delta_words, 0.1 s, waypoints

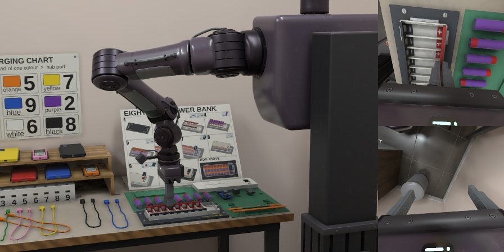R 498 402 2007, 0 100 0, -66 0 75, 110. L -68 542 1667, 0 100 0, -26 0 97, 3. Base. Camera 576, 0 18 98, 100 1 0

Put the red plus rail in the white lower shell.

R right 0 L down 1 ccw 1 open 11 B500500500
